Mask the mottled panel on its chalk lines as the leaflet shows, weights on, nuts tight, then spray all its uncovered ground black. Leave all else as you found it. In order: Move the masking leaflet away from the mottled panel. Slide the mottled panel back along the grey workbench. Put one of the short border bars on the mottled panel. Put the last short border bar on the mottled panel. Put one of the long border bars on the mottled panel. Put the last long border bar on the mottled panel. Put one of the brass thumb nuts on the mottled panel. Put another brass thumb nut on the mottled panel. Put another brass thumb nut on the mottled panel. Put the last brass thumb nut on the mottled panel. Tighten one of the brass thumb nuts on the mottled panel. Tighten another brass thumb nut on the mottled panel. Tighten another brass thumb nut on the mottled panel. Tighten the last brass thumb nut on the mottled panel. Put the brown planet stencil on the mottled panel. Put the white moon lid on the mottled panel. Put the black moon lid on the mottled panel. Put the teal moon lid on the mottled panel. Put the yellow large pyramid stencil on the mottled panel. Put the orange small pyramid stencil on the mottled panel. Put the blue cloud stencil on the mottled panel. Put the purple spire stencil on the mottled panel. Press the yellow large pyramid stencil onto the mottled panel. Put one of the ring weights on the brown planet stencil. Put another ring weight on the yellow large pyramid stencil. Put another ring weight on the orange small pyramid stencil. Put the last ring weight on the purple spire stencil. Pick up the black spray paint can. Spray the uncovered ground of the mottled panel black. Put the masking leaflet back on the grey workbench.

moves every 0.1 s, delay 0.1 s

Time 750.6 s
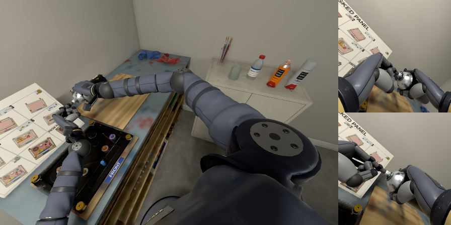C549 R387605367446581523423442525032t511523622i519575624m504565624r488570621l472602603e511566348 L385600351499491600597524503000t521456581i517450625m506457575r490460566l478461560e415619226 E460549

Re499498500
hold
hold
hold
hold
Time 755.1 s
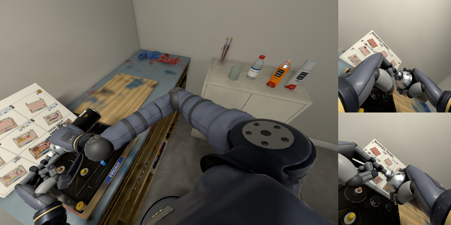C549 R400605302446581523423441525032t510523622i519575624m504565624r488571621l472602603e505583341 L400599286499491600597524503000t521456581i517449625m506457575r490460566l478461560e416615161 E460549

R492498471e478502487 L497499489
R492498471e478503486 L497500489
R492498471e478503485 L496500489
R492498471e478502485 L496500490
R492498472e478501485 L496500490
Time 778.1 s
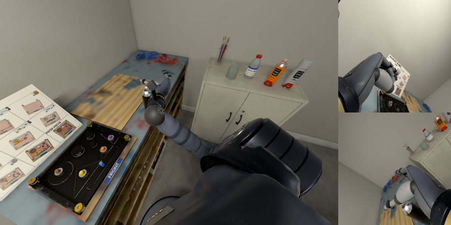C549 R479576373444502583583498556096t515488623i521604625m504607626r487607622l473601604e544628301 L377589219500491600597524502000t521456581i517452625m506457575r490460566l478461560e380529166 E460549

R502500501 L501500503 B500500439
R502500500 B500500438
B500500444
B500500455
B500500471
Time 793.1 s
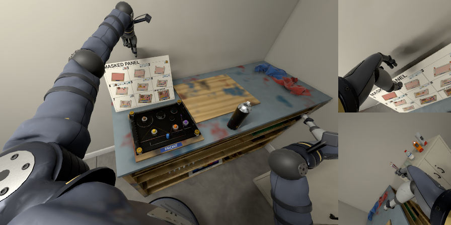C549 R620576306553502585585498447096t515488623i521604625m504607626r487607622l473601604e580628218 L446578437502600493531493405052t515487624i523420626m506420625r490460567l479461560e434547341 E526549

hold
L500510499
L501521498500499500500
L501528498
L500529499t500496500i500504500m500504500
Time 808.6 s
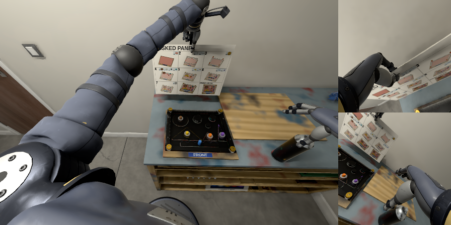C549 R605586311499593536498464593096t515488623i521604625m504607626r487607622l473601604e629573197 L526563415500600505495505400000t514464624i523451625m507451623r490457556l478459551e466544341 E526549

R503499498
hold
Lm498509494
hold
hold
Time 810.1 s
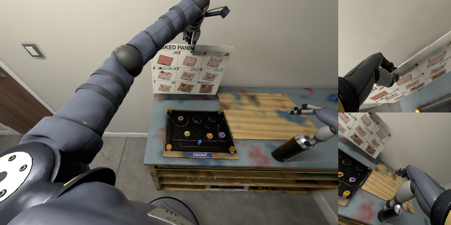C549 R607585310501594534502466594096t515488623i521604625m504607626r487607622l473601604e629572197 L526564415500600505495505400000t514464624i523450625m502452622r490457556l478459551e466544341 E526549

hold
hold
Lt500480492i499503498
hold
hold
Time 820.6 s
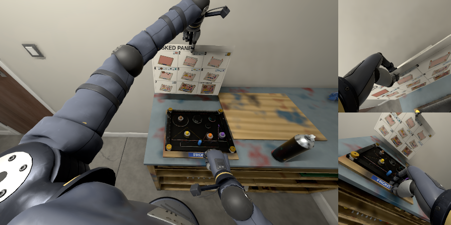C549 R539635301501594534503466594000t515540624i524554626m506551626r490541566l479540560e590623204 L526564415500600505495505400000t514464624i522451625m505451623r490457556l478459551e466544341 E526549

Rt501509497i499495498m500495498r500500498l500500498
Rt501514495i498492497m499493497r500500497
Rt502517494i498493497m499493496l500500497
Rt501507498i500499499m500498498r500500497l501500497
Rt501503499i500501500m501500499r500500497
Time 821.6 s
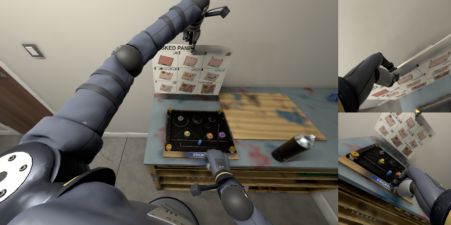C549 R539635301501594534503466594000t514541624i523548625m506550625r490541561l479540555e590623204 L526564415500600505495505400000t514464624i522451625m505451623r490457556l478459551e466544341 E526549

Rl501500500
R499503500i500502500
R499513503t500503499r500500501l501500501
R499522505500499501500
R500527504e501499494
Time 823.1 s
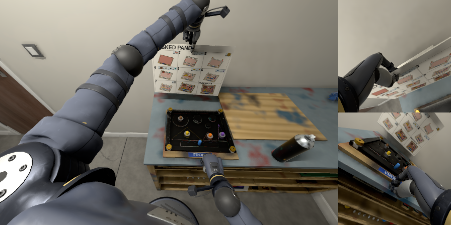C549 R539651303501594534502466594000t514540624i523548625m507550625r490541561l479540555e589623200 L526563415500600505495505400000t513464623i523451625m505451623r490457556l478459551e466544341 E526549

R500499514 Lt505479492i499503498m500510494
R500500515
R500500517m500503502
R500500521i502505501
R501501524m500506503
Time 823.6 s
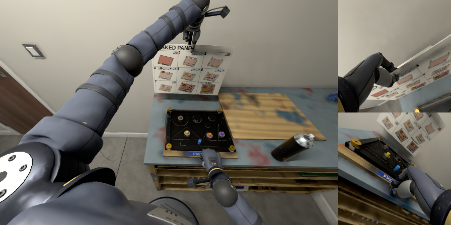C549 R539651309501594534502466594000t514536625i522544623m506543621r490541561l479540555e588625207 L526563416500600505495505400000t513464623i523451625m503451622r490457556l478459551e466544342 E526549

R501501523t501507498
R501501520m500506503
R501501519
R500501520i502506502m500506503
R500501521e500499518
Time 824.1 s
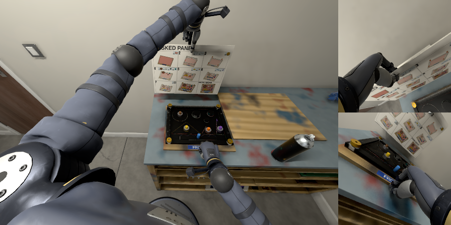C549 R539650318501594534502466594000t514537624i522544624m505544622r490541561l479540555e586626215 L526563415500600505495505400000t514464624i523451625m503451622r490457556l478459551e466544341 E526549

R500501521
R501501521t500506498m500506503
R501501521i502507502
R501501520
R500501520m500507503
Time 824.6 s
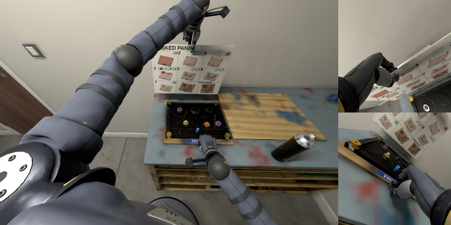C549 R539650327501594534502466594000t514537624i522544624m505544622r490541561l479540555e585625223 L526563415500600505495505400000t514464624i523451625m503451622r490457556l478459551e466544341 E526549

R500501520500499500500t500505498i503507501 Lt504479492i499504498m502510494
R500501521
R501501521
R501501521i503508502
R500501520i503508502
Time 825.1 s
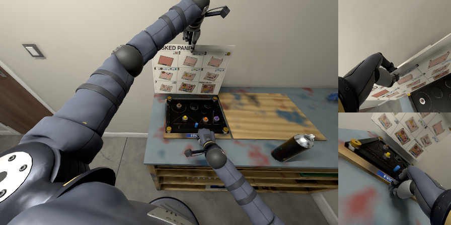C549 R539650336501594534501466594000t514537624i523544623m505544621r490541561l479540555e583625230 L526563415500600505495505400000t514464624i523451625m504451622r490457556l478459551e466544341 E526549

R500501520i503508502
R500501520i503508502
R501501520i503508502
R501501520i503508502
R500501521t500504499i503508502
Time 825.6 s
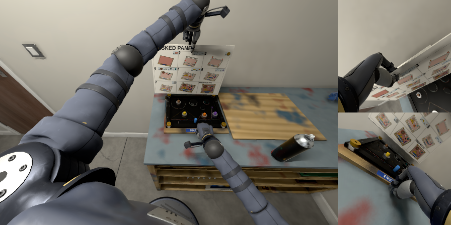C549 R539650345500594534501466594000t514537624i523544623m505544621r490541561l479540555e581623238 L526563415500600505495505400000t514464624i523451625m504451622r490457556l478459551e466544341 E526549

R500501521i503508502 Li499504498m501509495
R500501520i503509502
R500501520i503509502e498493516
R500501520i503509502m500507504
R500501520i503509502
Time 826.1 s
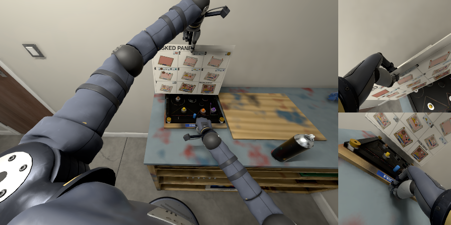C549 R539651354501594534501466594000t514537624i523544623m505544621r490541561l479540555e579621245 L526563415500600505495505400000t514464624i523451625m504451623r490457556l478459551e466544341 E526549

R500501520i503509502
R500501520i503509502
R500501520i503509502
R501501520i503509502
R500501520i503509502
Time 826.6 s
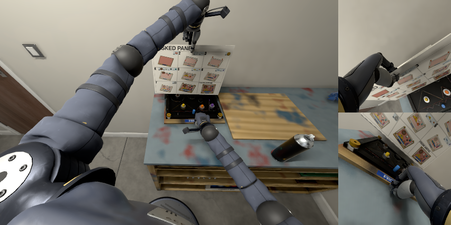C549 R539651363501594534501466594000t514537624i523544624m505545621r490541561l479540555e576618252 L526563415500600505495505400000t514464624i523451625m504451623r490457556l478459551e466544341 E526549

R500501520i503509502
R500501519i504509502
R500501516i504509502
R500501511i504509502
Ri503509502
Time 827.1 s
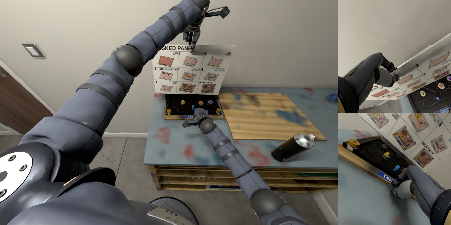C549 R539651371501594534501466594000t514537624i523544624m505545621r490541561l479540555e573615259 L526563415500600505495505400000t514464624i523451625m504451623r490457556l478459551e466544341 E526549

Rt499504498i503510502
Ri503509502
Ri503509502
Rt500503499i504509502m499507504
R501500500i504509502 Lt503478491i499505497
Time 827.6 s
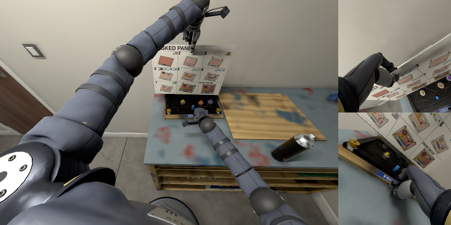C549 R538651372501594534501466594000t513537623i523544623m505545621r490541561l479540555e573615259 L526563415500600505495505400000t514464624i523451625m504451623r490457556l478459551e466544341 E526549

R501497494500499500500i504509502
R501486491i503508502
R500472493t500507498i501503500m500501500
R500466495t502514496i499498498m500494497r500500499l500501499
R500470497t502518493i498495496m500492495r500501497l500501498e509493505
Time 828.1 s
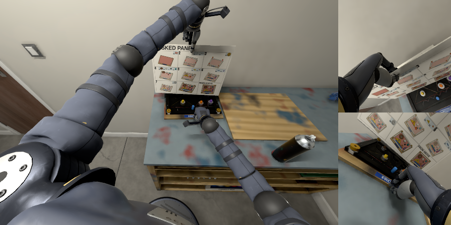C549 R539644368500594534501466594000t513540622i525548625m504551625r490541561l479540555e575615257 L526564415500600505495505400000t513464624i523452625m504451623r490457556l478459551e466544340 E526549

R500482498t502512496i499498498m501494497e507494504
Rt501501500i500502500m502499500r500501497l500501498
R500499500t500496502i500503501m502501501l500501498
Rr500500499l501500500
Rr500500502l501499501
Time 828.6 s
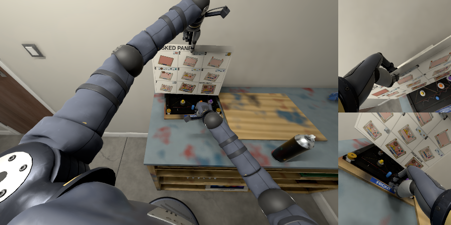C549 R539636367500594534501466594000t515545622i525551625m505551625r490542557l478541552e578613258 L526564415500600505495505400000t513464624i523452625m504451623r490457556l478459551e466544340 E526549

Rt500499500r500499502l501499502
Rr500499502
Ri499499500l500500501
Rr500500501
Ri499499499
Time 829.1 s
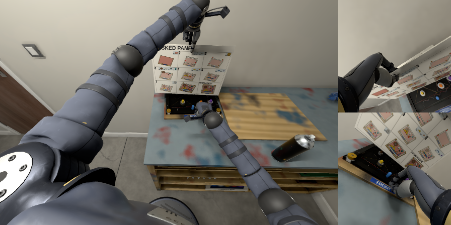C549 R539636368500594534500466594000t515543622i525551625m505551625r490541560l479540554e578613259 L526564415500600505495505400000t513464624i523452625m504451623r490457556l478459551e466544341 E526549

Rm500499499
Rt499500500i500499499
hold
hold
Ri499498500
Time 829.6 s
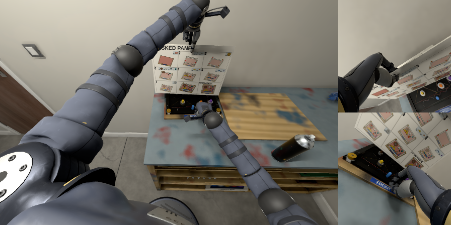C549 R539636368500594534500466594000t515543622i525551625m505551625r490541560l478540554e578613259 L526564415500600505495505400000t513464624i523452625m504451623r490457556l478459551e466544341 E526549

hold
Rm500499500
Rt499501500
R503493499
R509483499i499498499m500498499
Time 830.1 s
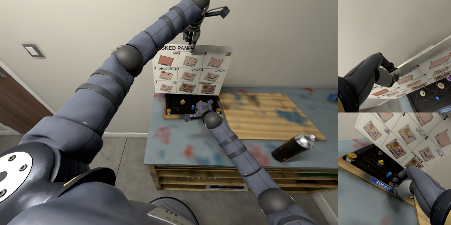C549 R539636368500594534500466594000t514543622i524551625m505551625r490541560l478540554e578613259 L526564415500600505495505400000t513464624i523452625m504451623r490457556l478459551e466544341 E526549

R522475498499501500500t499494502i501504501m501505501r500500501l501500501
R538472497498501500500t498472505i503524504m501524504r500500502l501499502
R550472496498500500500t498454503i501544502m501544503l501498503
R556476495497500500500t501453498i499546498m500544500r500500502l500498503
R558478495497501501500t502468495i498531495r500500502
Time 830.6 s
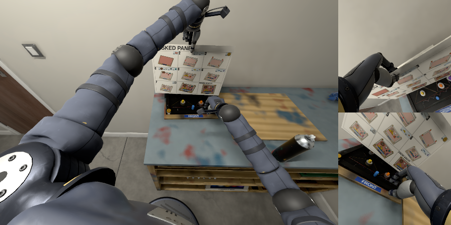C549 R554624367501595532501468595041t513518627i527574629m506574629r490541562l479539556e589607258 L526564415500600505495505400000t513464624i523452625m504451623r490457556l478459551e466544341 E526549

R558479495497501501500i498515496m500516496r500500502l500500502e533479491
R558480492497501500500t501495498r500500502
R558480488497501500500t500499500
R557479484497501500500r500499501
R555478480497501500500t500501500r500499501
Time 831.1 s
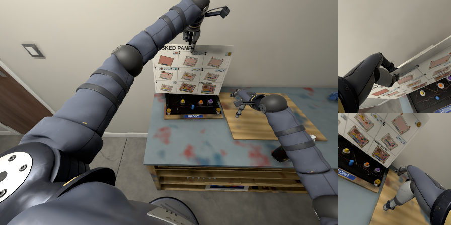C549 R586612363500596527503473596096t515487623i524606624m506606625r490541565l478538559e606597252 L526563415500600505495505400000t513464624i523452625m504451623r490457556l478459551e466544341 E526549

R552477475496501500500 Li498505497m501508495
R549476471496501500500
R546476467496501500500
R544476464496501500500
R541476460496501500500
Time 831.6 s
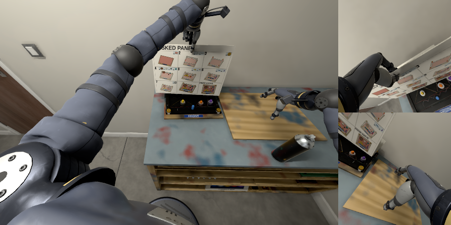C549 R615600348501598520505480598096t515488623i524606624m506606625r490540566l479538559e619587241 L526563415500600505495505400000t513464623i523452625m505451623r490457556l478459551e466544341 E526549

R537476457496501501500
R533476454496501501500
R530476451496501500500e515479463
R525476448496501500500
R521476446496501501500
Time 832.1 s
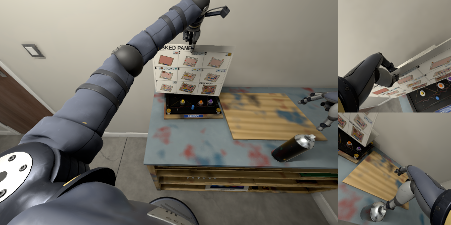C549 R635587324501599513507487599096t515488623i524606624m506606625r490540566l479538559e628577223 L526564415500600505495505400000t513464623i523452625m505451623r490457556l478459551e466544341 E526549

R516478445496500501500
R511479443496500500500
R507480442497501500500
R503481441497501501500
R500482444497501501500
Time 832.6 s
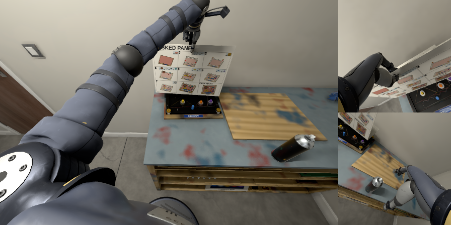C549 R643575294501600507508492599096t515488623i524606624m506606625r490540566l479538559e631565196 L526564415500600505495505400000t513464623i523452625m505451623r490457556l478459551e465544341 E526549

R497484451497500501500e477426441
R496485455497500501500e470434451
R498485453498501501500e466452458
R498486451498501501500
R499488458498501501500
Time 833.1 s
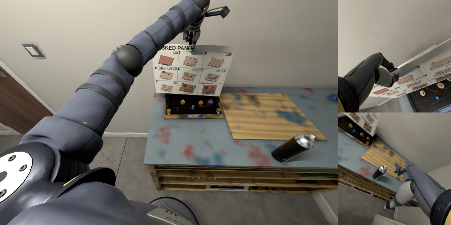C549 R642566266500600502509497600096t515488623i524606624m506606625r490540566l479538559e618532166 L526563415500600505495505400000t513464623i523452625m505451623r490457556l478459551e466544341 E526549

R499492471
R500496485
R500499496499500500500
hold
hold
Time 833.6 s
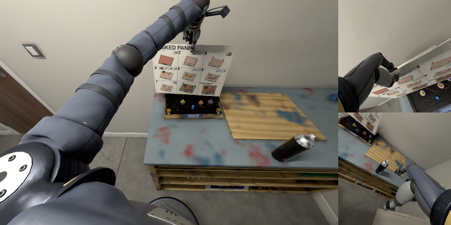C549 R642562253500600501510499599096t515488623i524606624m506606625r490540566l479538559e609527158 L526563415500600505495505400000t513464623i523452625m505451623r490457556l478459551e466544341 E526549

hold
hold
hold
Lt505479492i499504498
hold
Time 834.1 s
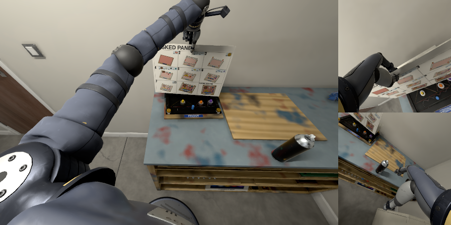C549 R642562253500600500510500599096t515488623i524606624m506606625r490540566l479538559e609527158 L526563415500600505495505400000t513464623i523452625m505451623r490457556l478459551e466544341 E526549

hold
hold
L500498486
L500498473500499500500
L499499463
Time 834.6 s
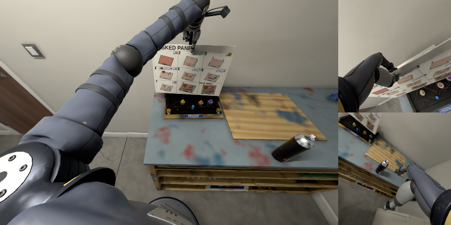C549 R642562253500600500510500599096t515488623i524606624m506606625r490540566l479538559e609527157 L526563413500600505495505400000t514464624i523452625m505451623r490457556l478459551e464545341 E526549

L499499456500499500500
L500498453499499500500
L500498453499499500500e489505502
L500499453499499500500e491503501
R500500499 L500499453499498500500e491498500
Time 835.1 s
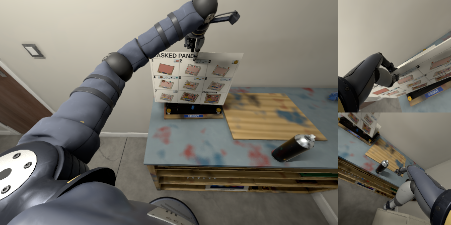C549 R642563253500600500510500599096t515488623i524606624m506606625r490540566l479538559e609527158 L527563390500600505497505400000t514464624i523452625m505451623r490457556l478459551e455551342 E526549

L500499453e491486500
L499497454499499501500e491476499
L499498453499499501500e493472498
L499498453499499500500e495471497
L499498453499499500500e496469496
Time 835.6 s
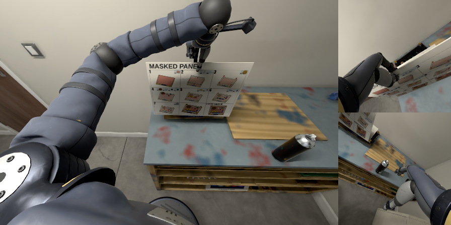C549 R642562253500600500510500599096t515488623i524606624m506606625r490540566l479538559e609527158 L527562365500600505500505400000t514464624i523452625m505451623r490457556l478459551e450542342 E526549

L498499453499498500500e499467494
L499499453e503463491
L499498454499499501500e506462489
L499498458499499501500e508463487
L499498463499499500500e509467486
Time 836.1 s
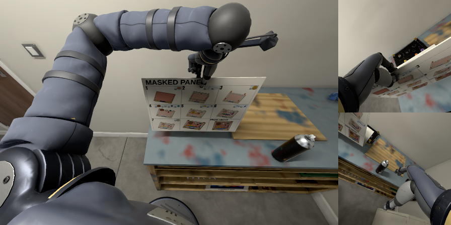C549 R642562253500600500510500599096t515488623i524606624m506606625r490540566l479538559e609527158 L526563340500600505502505400000t514464624i523452625m505451623r490457556l478459551e450524338 E526549

L499498471499499500500e507473487
L499498478499499500500e506478489
L499499488e503487493
hold
hold
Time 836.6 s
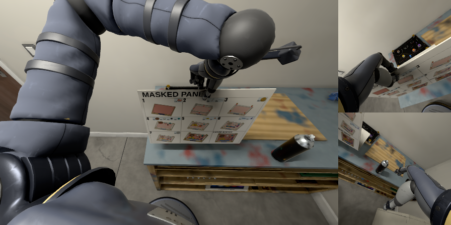C549 R642562253500600500510500599096t515488623i524606624m506606625r490540566l479538559e609527158 L526563326500600504504504400000t514464624i523452625m505451623r490457556l478459551e454511333 E526549

hold
hold
hold
hold
hold
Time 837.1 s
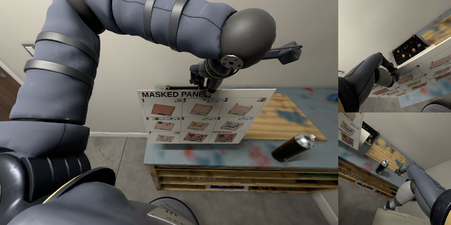C549 R642562253500600500510500599096t515488623i524606624m506606625r490540566l479538559e609527158 L526563326500600504504504400000t514464624i523452625m505451623r490457556l478459551e454511332 E526549

hold
hold
hold
hold
Lt504478491i499503498m500509494
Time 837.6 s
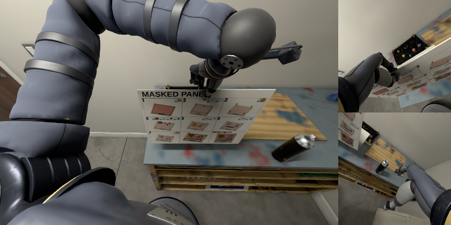C549 R642562253500600500510500599096t515488623i524606624m506606625r490540566l479538559e609527158 L526563326500600503504503400000t514464624i523452625m505451623r490457556l478459551e454511332 E526549

hold
hold
hold
hold
hold
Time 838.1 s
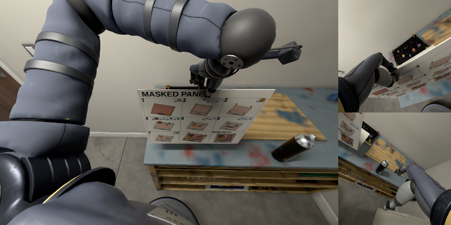C549 R642562253500600500510500599096t515488623i524606624m506606625r490540566l479538559e609527158 L526563326500600503504503400000t513464623i522452625m505451623r490457556l478459551e454511332 E526549

hold
hold
hold
hold
hold
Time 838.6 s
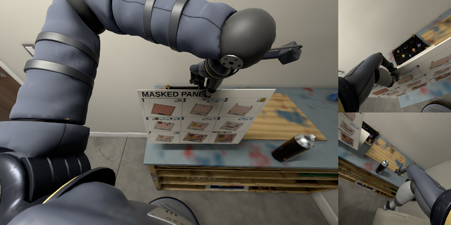C549 R642562253500600500510500599096t515488623i524606624m506606625r490540566l479538559e609527158 L526563326500600503504504400000t513464623i522452625m505451623r490457556l478459551e454511332 E526549

hold
hold
hold
hold
hold
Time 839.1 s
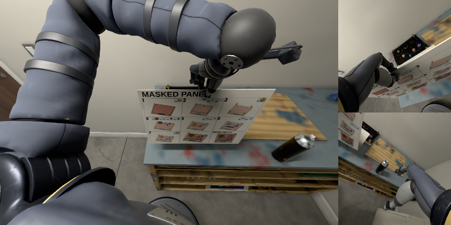C549 R642562253500600500510500599096t515488623i524606624m506606625r490540566l479538559e609527158 L526563326500600503504504400000t513464623i522452625m505451623r490457556l478459551e454511332 E526549

hold
hold
hold
hold
hold
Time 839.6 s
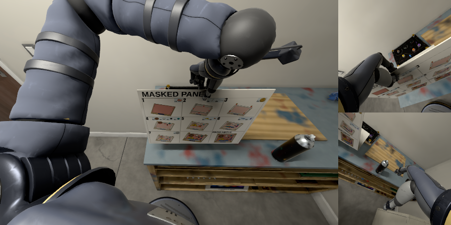C549 R642562253500600500510500599096t515488623i524606624m506606625r490540566l479538559e609527158 L526563326500600503504504400000t513464623i522452625m505451623r490457556l478459551e454511332 E526549

hold
hold
hold
hold
hold
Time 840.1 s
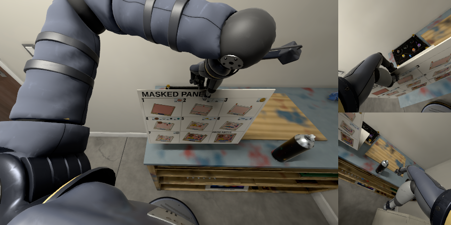C549 R642562253500600500510500599096t515488623i524606624m506606625r490540566l479538559e609527158 L526563326500600503504503400000t513464623i522452625m505451623r490457556l478459551e454511332 E526549

hold
hold
hold
hold
hold
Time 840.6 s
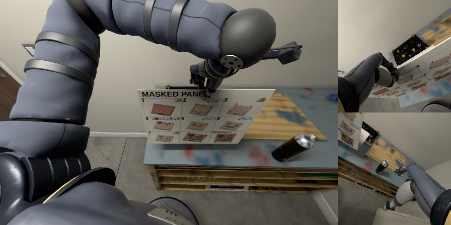C549 R642562253500600500510500599096t515488623i524606624m506606625r490540566l479538559e609527158 L526563326500600503504504400000t513464623i522451625m505451623r490457556l478459551e454511332 E526549

hold
hold
hold
Li500502498
hold
